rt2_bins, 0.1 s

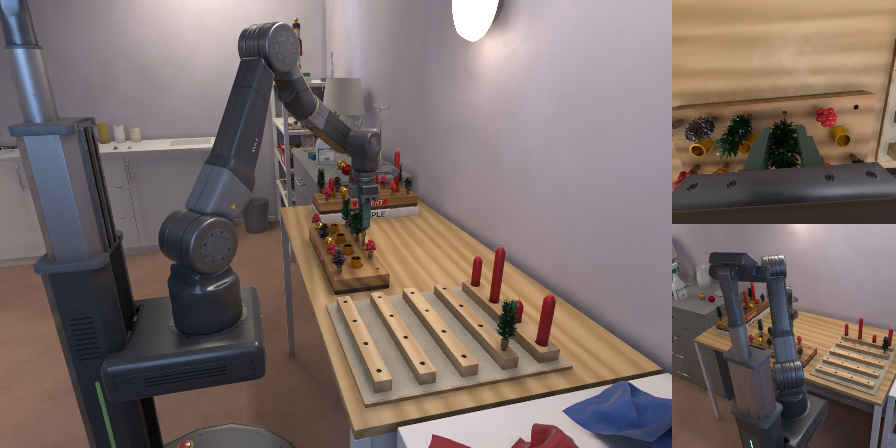R 493 274 137, 0 0 -100, 1 -100 0, 30. Base. Camera 163 -826 550, 20 92 -35, 97 -22 -1

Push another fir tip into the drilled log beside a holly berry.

0 128 128 126 128 128 128 189 128 128 128
